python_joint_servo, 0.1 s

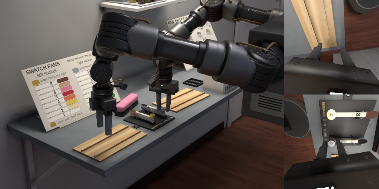R joints 103 -4 -128 82 -53 19 -103, 544 -26 56, 0 0 -100, 98 18 -1, 29. L joints 111 38 -128 96 -64 13 -149, 548 340 110, 0 0 -100, -90 43 0, 60. Torso joints 686. Base. Camera -303 1290 743, 55 -75 -37, -81 -59 0
right.servo_j([1.806, -0.077, -2.230, 1.429, -0.930, 0.326, -1.790])
right.gripper.move(0.029)
left.servo_j([1.937, 0.657, -2.231, 1.681, -1.115, 0.235, -2.603])
left.gripper.move(0.060)
torso.move(0.686)
base.move(0.000, 0.000, 0.000)

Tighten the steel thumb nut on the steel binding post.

right.servo_j([1.828, -0.091, -2.270, 1.439, -0.885, 0.343, -2.305])
